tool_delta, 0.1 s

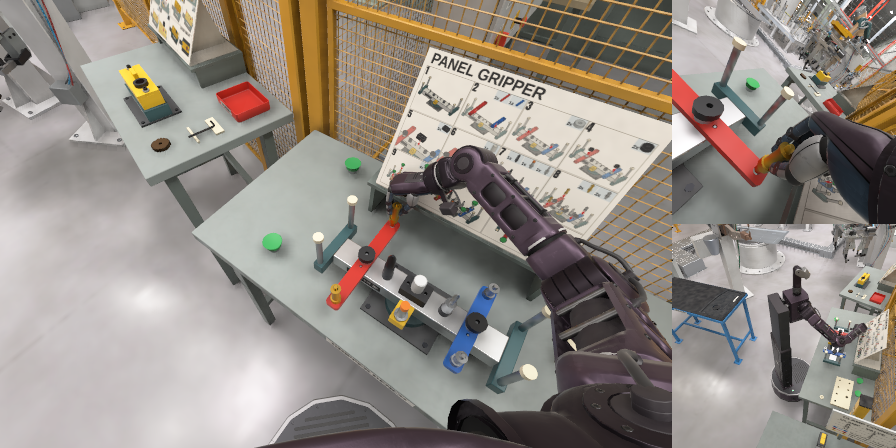R 135 559 431, -9 100 -1, -89 -7 45, 3, tips 12 27 104, 21 48 107, 5 37 104, -9 36 47, -18 35 43. Base. Head -8 55. Camera 690, 0 82 57, 100 0 0

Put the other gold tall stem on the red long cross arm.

R499499505500499500497t503513496i497488495m500501501r500500500l500499500 B500500500 E501500
